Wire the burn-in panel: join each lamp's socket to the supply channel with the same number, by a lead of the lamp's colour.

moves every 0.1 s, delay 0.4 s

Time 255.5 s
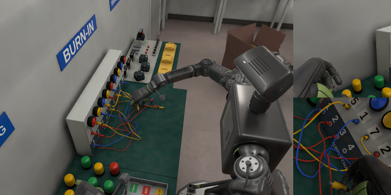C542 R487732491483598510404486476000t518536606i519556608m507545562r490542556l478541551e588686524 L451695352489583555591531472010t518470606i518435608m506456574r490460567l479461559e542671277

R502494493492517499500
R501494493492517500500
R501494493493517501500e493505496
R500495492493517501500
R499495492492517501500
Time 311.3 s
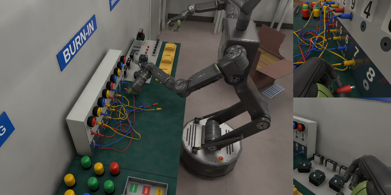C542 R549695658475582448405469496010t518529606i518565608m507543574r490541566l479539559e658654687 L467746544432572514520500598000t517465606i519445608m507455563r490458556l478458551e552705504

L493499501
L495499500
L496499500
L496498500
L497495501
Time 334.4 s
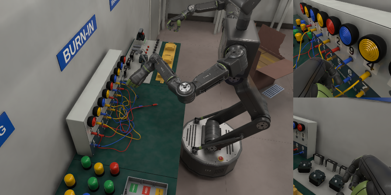C542 R549695658475582448405469496010t518529606i518565608m507543574r490541566l479539559e658654687 L476715527453581535561501579010t518471607i518435608m506456574r490460566l479461560e551683465

L512502496499519499500
L512503496499519499500
L511503496499519499500
L511504496499519499500
L512504496499519499500
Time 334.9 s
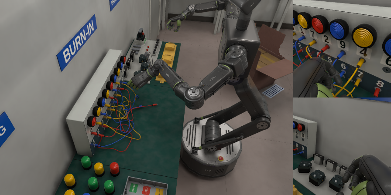C542 R549695657475582448405469496010t518529606i518565608m507543574r490541566l479539559e658654687 L482716526468583547583501556010t518471607i518435608m506456574r490460566l479461560e559679452

L511504496499519500500
L510505496499519500500
L511506496499519500500e508490491
L511506497499519499500
L510505497499519499500
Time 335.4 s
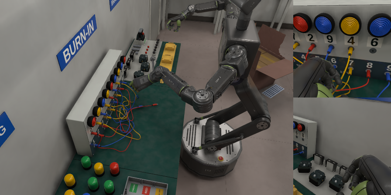C542 R549695657475582448405469496010t518529606i518565608m507543574r490541566l479539559e658654687 L489719524487584553597501524010t518471607i518435608m506456574r490460566l479461560e566676443

L510506497499519500500
L510506497499519501500
L510507497498520501500
L510506497498520500500
L511507498499520500500
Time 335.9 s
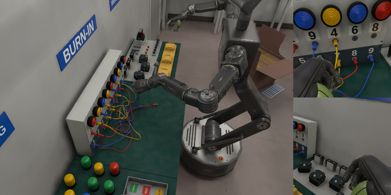C542 R549695657476582448405469496010t518529606i518565608m507543574r490541566l479539559e658654687 L494722523506585552599500489010t518471607i518435608m506456574r490460566l479461560e570672440

L510507498499520501500
L510508498499519501500
L509507498499519501500
L509508497499519501500
L509508498499520501500
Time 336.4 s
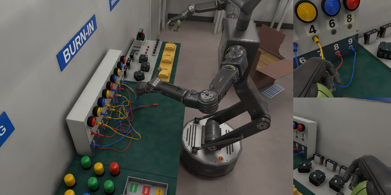C542 R549695657475582448405469496010t518529606i518565608m507543574r490541566l479539559e658654687 L500727521523587544588501452010t518471607i518435608m506456574r490460566l479461560e569674441

L508509498499519501500
L507509498499519501500
L507509498499519501500
L507510499499519501500
L506511499499519502500e486504515
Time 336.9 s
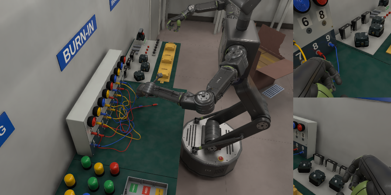C542 R549695657475582448405469496010t518529606i518565608m507543574r490541566l479539559e658654687 L504732520535588533568501427010t518471607i518435608m506456574r490460566l479461560e566679445

L505511499499518502500
L505511499499517501500
L504511499500515501500
L503512499500512501500
L502514499500509501500
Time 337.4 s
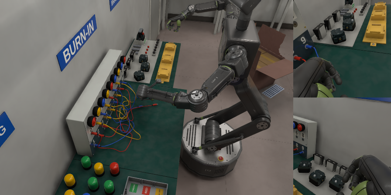C542 R549695657475582448405469496010t518529606i518565608m507543574r490541566l479539559e658654687 L508739518541589517536500407010t518471607i518435608m506456574r490460566l479461560e560682452

L502515499
L501513499
L500508500499500500500
hold
L501499499500500500500
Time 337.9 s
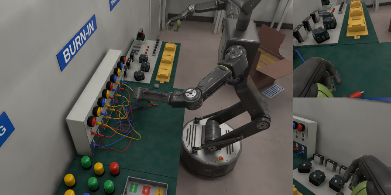C542 R549695657476582448405469496010t518529606i518565608m507543574r490541566l479539559e658654687 L509746518543590510520501402010t518471607i518435608m506456574r490460566l479461560e556686458

hold
hold
L504502500500499500500
L508506500500497500500
L510509500500496500500
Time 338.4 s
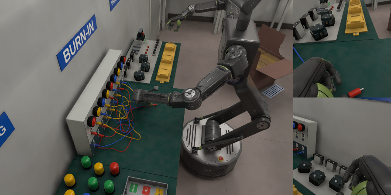C542 R549695657475582448405469496010t518529606i518565608m507543574r490541566l479539559e658654687 L509748518543590509520500402010t518471607i518435608m506456574r490460566l479461560e556687459

L510509500500496500500
L508510501500497500500
L505511500500498500500
L503511500
L501508500
